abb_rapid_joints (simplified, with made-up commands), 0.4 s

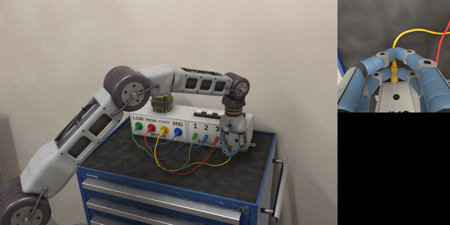R joints 39 46 62 0 72 -129, 829 -441 55, -1 0 -100, 0 100 0, 0, tips 18 -2 146, 18 6 149, -18 11 146, -18 -10 146. Torso joints 402. Camera -199 -690 737, 81 39 -44, 40 -91 -6
MoveAbsJ [39.0,46.0,62.4,0.0,72.0,-129.1], v10, fine, tool0;
g_MoveTo 0.0;
Set_thumb [18.2,-2.3,145.8];
Set_index [18.4,5.8,148.5];
Set_middle [-18.4,11.0,145.6];
Set_ring [-18.4,-9.7,145.8];
Set_torso [401.8];

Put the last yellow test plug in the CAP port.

MoveAbsJ [38.2,47.3,60.2,0.0,72.9,-129.9], v40, fine, tool0;
Set_thumb [17.9,32.9,118.3];
Set_index [18.4,-46.6,97.7];
Set_middle [-18.4,-36.7,106.2];
Set_ring [-18.4,38.0,104.8];
